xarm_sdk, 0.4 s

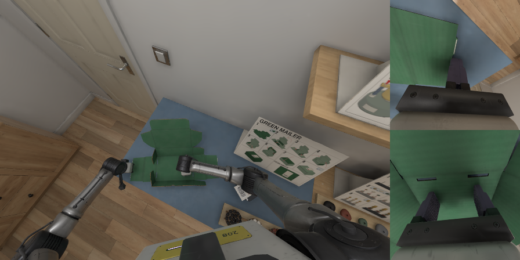R 300 26 15, 0 0 -100, -100 6 0, 70. L 361 373 12, 0 1 -100, 17 99 1, 0. Base. Head -12 69. Camera 215 -11 852, 36 -7 -93, -20 -98 0
right.set_servo_cartesian([300.0, 25.6, 14.7, -180.0, 0.1, -93.5])
right.set_gripper_position(633)
left.set_servo_cartesian([360.7, 372.8, 12.3, 179.4, 0.0, 170.2])
left.set_gripper_position(0)
base.move(0.0, 0.0, 0.0)
head.move(-11.5, 68.8)

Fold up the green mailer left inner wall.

right.set_servo_cartesian([297.7, 24.0, 0.7, -179.9, 0.2, -93.6])
right.set_gripper_position(635)
left.set_servo_cartesian([358.9, 364.1, 17.4, 180.6, -0.1, 170.3])
left.set_gripper_position(4)
base.move(-0.1, -0.1, 0.0)
